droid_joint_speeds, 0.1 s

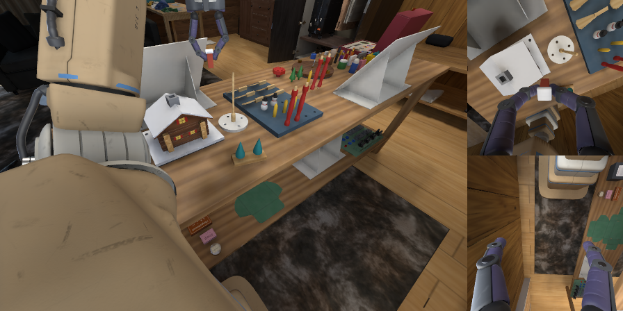R joints 144 19 -108 99 -83 45 76, 367 -177 211, 0 0 -100, 0 100 0, 126, tips 0 -74 146, 0 74 147. L joints 157 26 129 55 72 83 -10, 356 571 275, 0 0 -100, 89 -45 0, 10, tips 0 13 145, 0 -13 146. Torso joints 347. Base. Head 55 45. Camera 86 68 443, 40 58 -71, 82 -57 0

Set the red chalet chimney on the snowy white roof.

[0.01, 0.00, 0.00, 0.00, -0.01, 0.01, -0.01, 0.00, 0.000, 0.000, 0.000, 0.000, 0.000, 0.000, 0.06, -0.41, -0.86, 0.71, -0.18, -0.66, -0.46, 1.00, 0.000, 0.000, 0.000, 0.000, 0.000, 0.000, -0.004, 0.000, 0.000, 0.00, 0.00, 0.00]
